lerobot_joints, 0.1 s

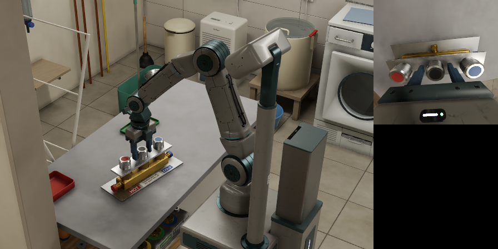R joints 8 16 13 121 -5 44 19, 464 29 108, -1 0 -100, -18 -98 0, 60. Torso joints 511. Base. Camera -638 1404 1387, 46 -70 -55, -84 -55 0
{"j1.pos": 7.8, "j2.pos": 15.7, "j3.pos": 13.5, "j4.pos": 121.1, "j5.pos": -5.0, "j6.pos": 44.0, "j7.pos": 19.0, "grip.pos": 55, "t1.pos": 511.5, "forward.pos": 0.0, "left.pos": 0.0, "turn_left.pos": 0.0}

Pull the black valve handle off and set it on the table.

{"j1.pos": 7.8, "j2.pos": 15.7, "j3.pos": 13.5, "j4.pos": 121.0, "j5.pos": -5.0, "j6.pos": 44.0, "j7.pos": 19.0, "grip.pos": 18, "t1.pos": 511.5, "forward.pos": 0.0, "left.pos": 0.0, "turn_left.pos": 0.0}
